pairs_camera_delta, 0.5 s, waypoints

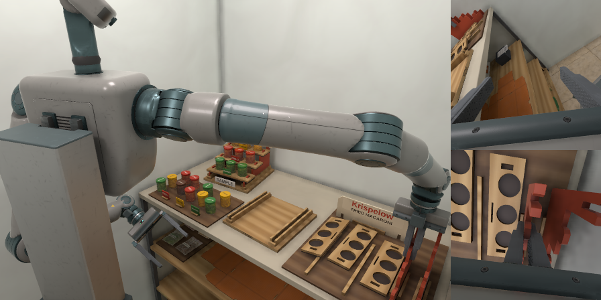R 559 313 911, 2 92 39, 75 25 -62, 8. L -197 367 1115, 78 57 -27, -63 70 -34, 128. Base. Camera 1629, -2 -92 -38

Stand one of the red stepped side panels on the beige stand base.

R: position x=-6 y=-30 z=-7 rotation rx=-0.4 ry=+0.2 rz=-0.4 grip=-8 | L: position x=+0 y=+0 z=+1 | base forward=+1 left=+1 turn_left=+0.0
